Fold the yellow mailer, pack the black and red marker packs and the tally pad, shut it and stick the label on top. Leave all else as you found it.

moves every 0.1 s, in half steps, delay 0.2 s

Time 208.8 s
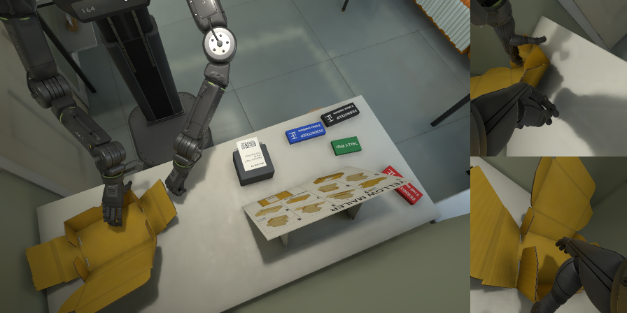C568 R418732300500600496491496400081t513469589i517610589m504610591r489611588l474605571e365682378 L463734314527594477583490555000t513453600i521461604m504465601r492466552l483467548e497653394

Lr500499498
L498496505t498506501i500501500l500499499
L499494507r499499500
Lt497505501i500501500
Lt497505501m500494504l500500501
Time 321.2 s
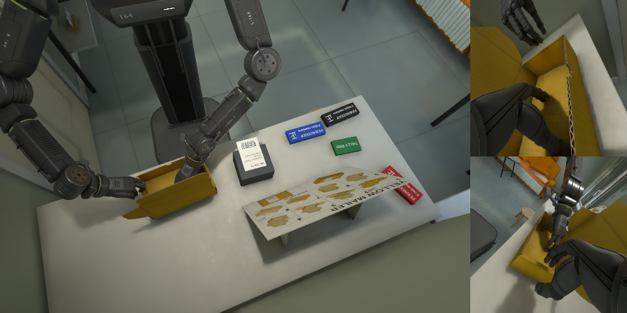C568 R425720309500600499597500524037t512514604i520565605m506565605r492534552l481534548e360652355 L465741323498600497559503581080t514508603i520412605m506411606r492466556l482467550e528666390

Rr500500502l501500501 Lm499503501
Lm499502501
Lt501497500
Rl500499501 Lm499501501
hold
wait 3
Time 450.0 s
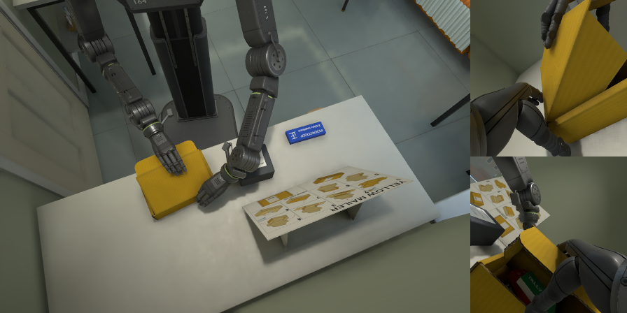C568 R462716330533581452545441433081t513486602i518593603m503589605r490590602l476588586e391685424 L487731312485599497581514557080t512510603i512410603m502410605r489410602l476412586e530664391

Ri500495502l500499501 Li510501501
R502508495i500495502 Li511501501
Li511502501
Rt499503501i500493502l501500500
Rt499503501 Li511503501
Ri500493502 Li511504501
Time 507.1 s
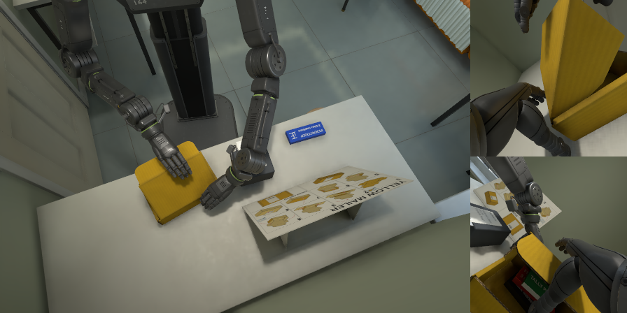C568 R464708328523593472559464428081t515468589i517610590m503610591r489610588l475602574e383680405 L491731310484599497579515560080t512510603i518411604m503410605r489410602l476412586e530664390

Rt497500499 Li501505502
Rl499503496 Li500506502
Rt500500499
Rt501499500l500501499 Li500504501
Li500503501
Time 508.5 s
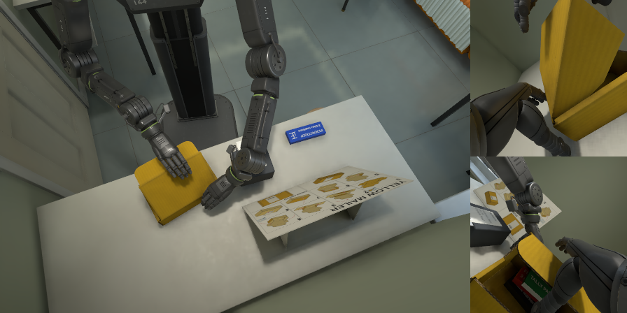C568 R464708328523593472559464428081t513469588i517610590m503610591r489611587l474605569e383680405 L491731310484599497579515560080t512510603i518419606m503410605r489410602l476412586e530664390

Li500499500
Rt501500501
Li500500501
Rt500500501 Li500501500
Rt499500500
Rt499500500
Li500501500
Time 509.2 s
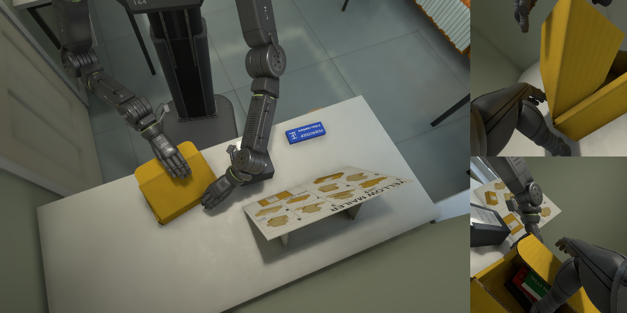C568 R464708328523593472559464428081t513469589i517610590m503610591r489611587l474605569e383680405 L491731310484599497579515560080t512510603i517419606m503410605r489410602l476412586e530664390

Li500501501
Li500502501
Li501501500
Li501499499
hold
Li500500501
Rt501500500
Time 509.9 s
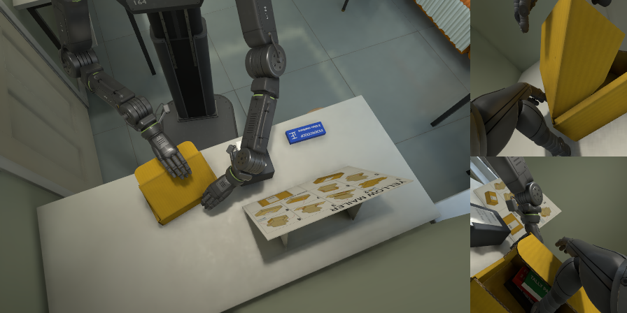C568 R464708328523593472559464428081t512469589i517610590m503610591r489611587l474605569e383680405 L491731310484599497579515560080t512510603i517420606m503410605r489410602l476412586e530664390

Li501500500
Li501499499
Li501497499
Li501494498
Li501493497
Li501492497
Li501491497
Li501491496
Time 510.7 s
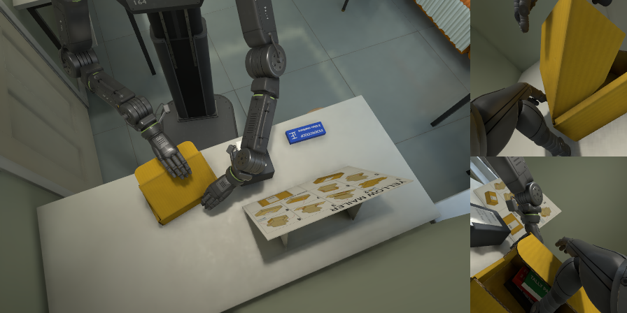C568 R464708328523593472559464428081t513469589i517610590m503610591r489611587l474605569e383680405 L491731310484599497579515560080t513510603i517418606m503410605r489410602l476412586e530664390

Li501491496
hold
Li501493497
hold
hold
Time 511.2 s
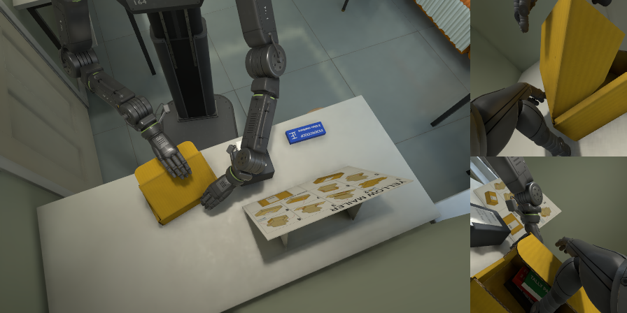C568 R464708328523593472559464428081t513469589i517610590m503610591r489611587l474605569e383680405 L491731310484599497579515560080t512510603i518410604m503410605r489410602l476412586e530664390

hold
Rt500501500
hold
Li500497498
Rt499500500
hold
Li501497499
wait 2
Li500499500
Li500501500
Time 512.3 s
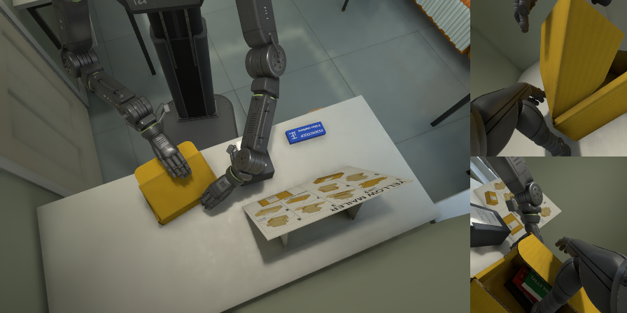C568 R464708328523593472559464428081t513469588i517610590m503610591r489611587l474605569e383680405 L491731310484599497579515560080t512510603i518408603m503410605r489410602l476412586e530664390

hold
Rt500500501 Li500501500
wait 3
Rt499501500 Li501501500
hold
Rt500501500 Li500502501
Rt501500500 Li500503501
Li500505501
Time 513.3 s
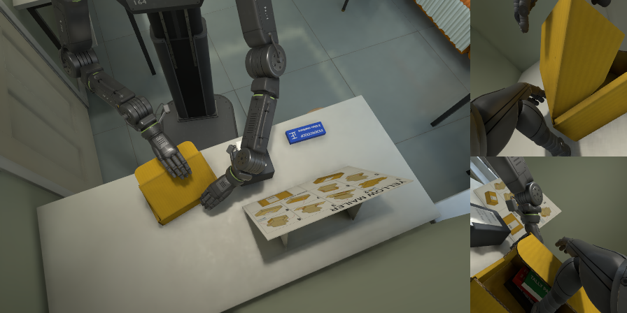C568 R464708328523593472559464428081t512469589i517610590m503610591r489611587l474605569e383680405 L491731310484599497579515560080t512510603i518411604m503410605r489410602l476412586e530664390

R504490503504498503500 L501498506499496498500i500506501
R509476504507498505500 L501498511499492498500i500507502
R513464504511496508500 L502498513i500507502
R514460502511498508500 L500498509498496501500i500506502
R514468497508498507500 Li500505501
R512476492505500506500 Li501502501
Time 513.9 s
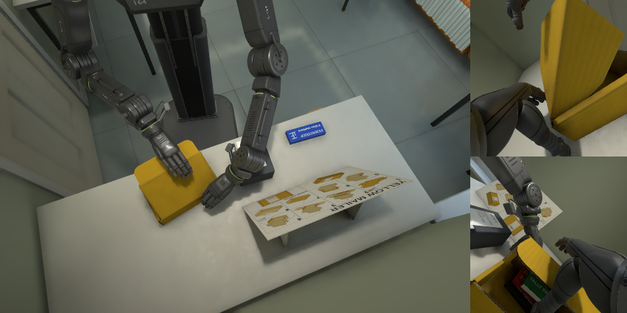C568 R466704328520595477561469427081t513469589i517610590m503610591r489611587l474605569e384679400 L492731311485599496577514563080t512510603i517420606m503410605r489410602l476412586e533665393

R512486487 Li501500500
R510496488503500501500 Li501499500
R508504489 Li500498499
R506512490 Li500497499
R506518490497500499500
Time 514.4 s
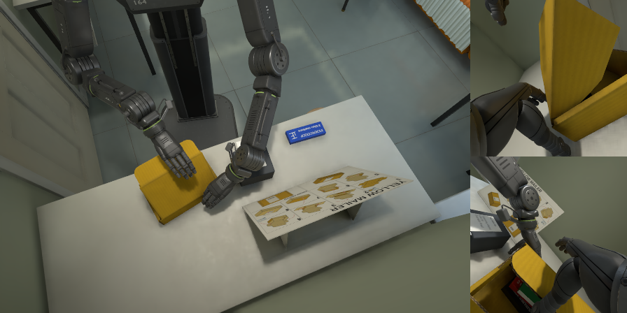C568 R468700326517596480562474426081t513469589i517610590m503610591r489611587l474605569e387679396 L492731311484599496576515563080t513510603i517422607m503410605r489410602l476412586e533665393

R506522490496500497500 Li501499500
R506526490493500495500
R508526489491500491500
R509524487486500489500
R510522484481500485500 Li502498500
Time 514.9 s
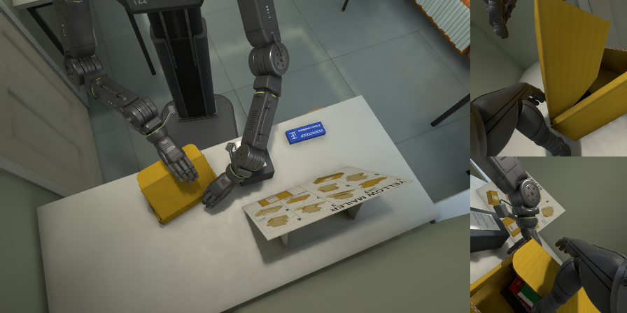C568 R469704324519596479562472427081t513469589i517610590m503610591r489611587l474605569e388679396 L492731311484599496576515563080t513510603i517421606m503410605r489410602l476412586e533665393

R511516481478500482500
R512514480476500479500 Li502498499
R512508480475500477500 Li502498499
R514504479475500477500t499500499
R510500484479500481500 Li501499500
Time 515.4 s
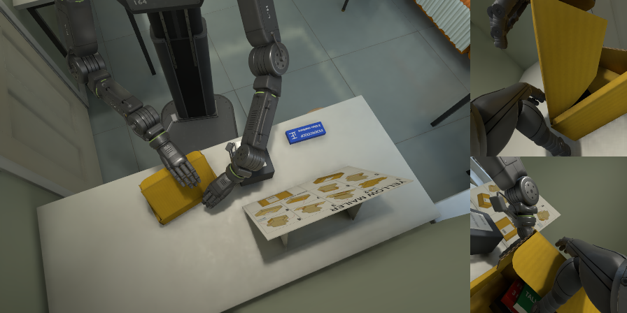C568 R472708319530589465557454432081t513469589i517610590m503610591r489611587l474605569e390681401 L492731311484599496576515563080t513510603i517420606m503410605r489410602l476412586e533665393

Li501500501
hold
Rt500500501 Li501500500
Li502500499
Li502499499
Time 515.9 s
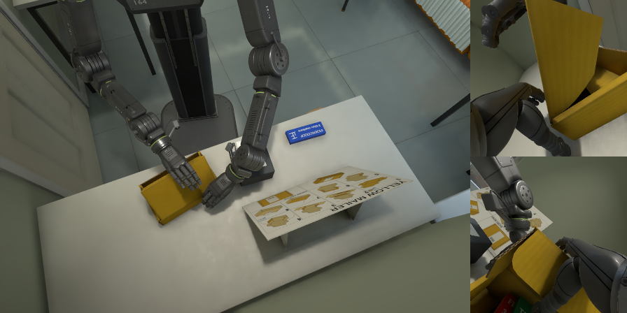C568 R474708316539581456552441438081t513469588i517610590m503610591r489611587l474605569e392682402 L492731311484599496576515563080t513510603i517418606m503410605r489410602l476412586e533665393

Rt499500500
hold
hold
Li501499500
Li501500500
hold
Li501501500
hold
Rt500500501 Li500501501
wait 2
Li501502500
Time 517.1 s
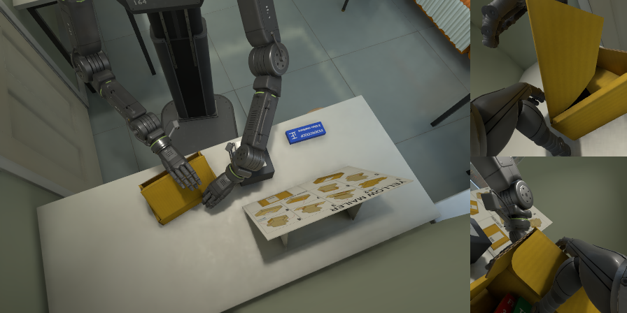C568 R474708316539581456552441438081t512468589i517610590m503610591r489611587l474605569e392682403 L492731311484599496576515563080t513510603i517420606m503410605r489410602l476412586e533665393

Li501501500
Rt501500499 Li501500500
hold
Rt499501499
hold
Li502500500
Rt499501500
Rt501501501 Li502499500
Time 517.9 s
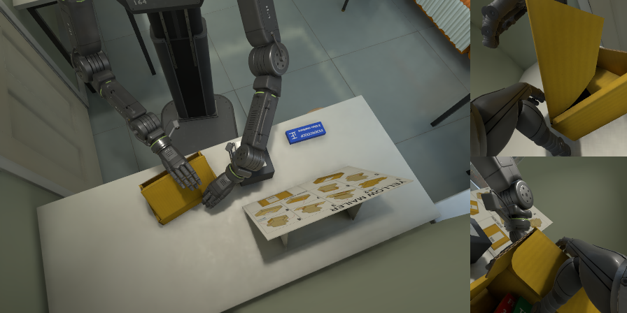C568 R474708316539581456552441438081t512469588i517610590m503610591r489611587l474605569e392682402 L492731311484599496576515563080t513510603i517420606m503410605r489410602l476412586e533665393

Li501500500
Li501500500
Li501499500
Li501499500
hold
Li501499499
hold
Rt500501502 Li501499500
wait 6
Rt500500499 Li500499499
R499500503500500500500t500501500r500497503l501497503
R496502506502500504500t500505504i500498502m500499501r500494505l501496505 Li500499500
R494506510504500504500
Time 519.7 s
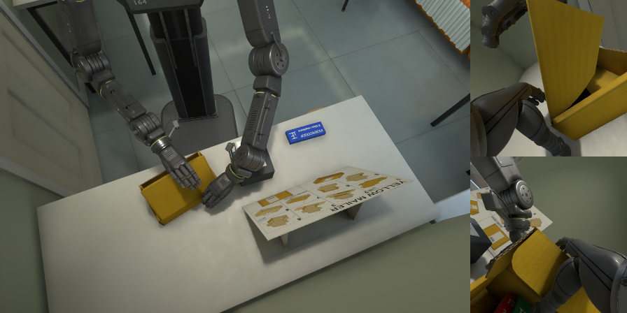C568 R474708316539581456552441438081t513469589i517610590m503610591r490610588l474605571e392682402 L492731311484599496576515563080t513510603i517419606m503410605r489410602l476412586e533665393

R491508513507500505500i500498502
R491508513507498505500t500504502i500498501m500499500r500499501l501498502 Li501500500
R491508513507498505500t500503502i500498501m500498501r500499501
R493508513505500506500t500503502r500499501
R492510511508500507500r500499501
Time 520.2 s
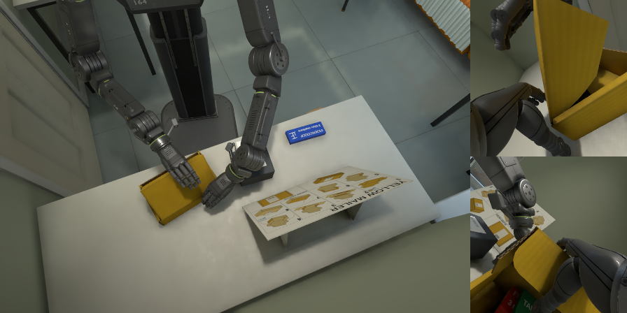C568 R472710318536584459554446436081t513473592i517607592m503609592r490605592l476601575e390682403 L492731311484599496576515563080t513510603i517418606m503410605r489410602l476412586e533665393

R492510511508500507500t499502502i500499501m500499501r500499501l500499501
R492510511508500507500t500502502r500499501 Li501500500
R494510510508500507500t500502502i500499501m500499501r500499501
R494512510508500507500t500503502i500498502m500498502r500498501l500499501
R494512510508500507500t499503502r500498501l500499501 Li501500500
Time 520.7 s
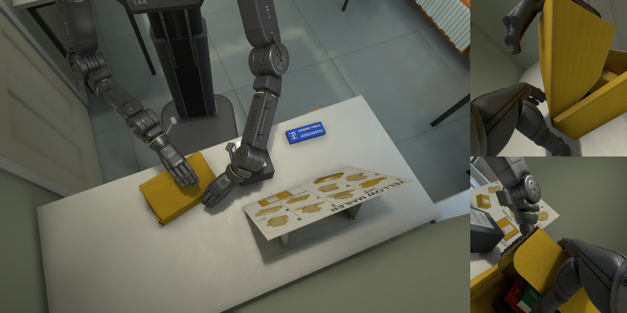C568 R471712321531588464557452433081t513475595i517605593m503607593r490603594l476599576e389681403 L492731311484599496576515563080t513510603i517418606m503410605r489410602l476412586e533665393

R496512509508500507500t499503502i500498502m500498502r500498501l500498502
R495512507508500507500t499504502i500498501m500498501r500498502
R495514507509498509500t500504502i500497501m500498501r500498502l500498502
R495514507509498509500t500504502i500498501m500498501r500498502
R495514507509500509500 Li501501500
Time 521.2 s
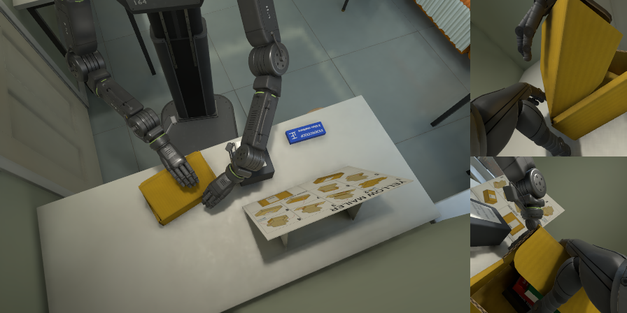C568 R469715323526592470559460430081t513479597i517602596m503604596r490601596l476597578e388681402 L492731311484599496576515563080t513510603i517419606m503410605r489410602l476412586e533665393

R495514507508500507500i500499501m500499501r500499501l500499501
R495512507508500507500t499503501m500499501r500499500l500498501 Li501500500
R495510507507500505500i501498501m500498501r500498501l500498501
R496506506504500504500t499503501i501498501m500498501l500499501
Ri500498501
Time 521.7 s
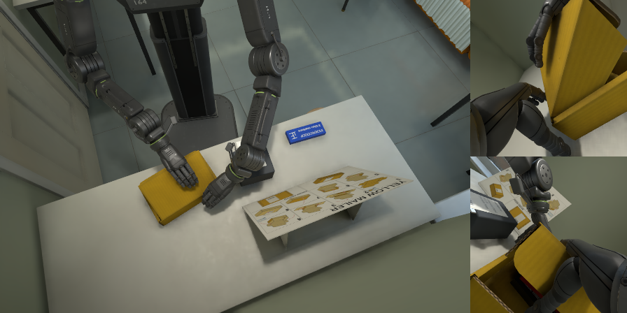C568 R468719324520595477562469428081t513482599i517600597m503602597r490598598l476594581e388680400 L492731311484599496576515563080t513510603i518419606m503410605r489410602l476412586e533665393

Rm500499501r500499500l500499501 Li500501500
Rt500502501i500499501m500499501r500499501
Ri500499501m500499501r500499501l500499501
Rt500503501i500498501m500498501r500498501l500499501
Rt500503501i500498501l500498501 Li500501500
R501498502
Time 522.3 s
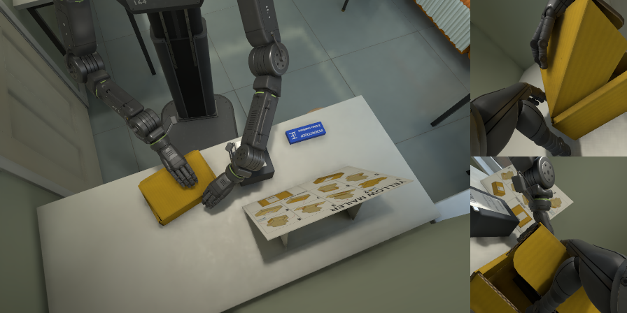C568 R468719325520596478562470427081t513485600i517597599m503599599r490595599l476593582e388680400 L491731311484599496576515563080t513510603i517420606m503410605r489410602l476412586e533665393

Rt500502501i500499501m500499501
Ri500499501m500499501r499499501 Li501501501
Rt500502501m500498501r499498501l500499501
Rt500503501i500498501m500498501r500498501l500498502
Ri500498501m500498501r500498501
Rt501502501
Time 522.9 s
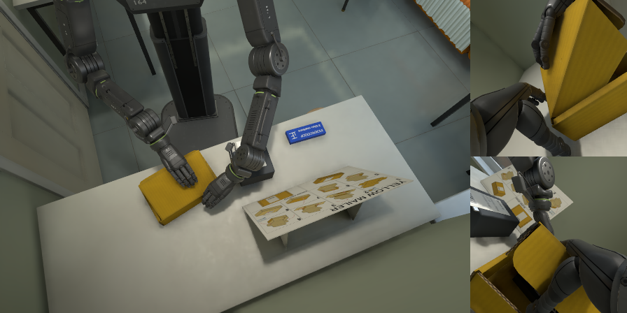C568 R468719325520596478562470427081t512488601i517595600m503596601r489593600l476591584e388680400 L491731311484599496576515563080t513510603i517420607m503410605r489410602l476412586e533665393

Rt501502501i500499501 Li501500500
Rm500499501
Rt500502501i500499501r500499501l500499501 Li500499499
Rt500502501i500498501m500498501r500498501
Rt500503501l500498501 Li500499500
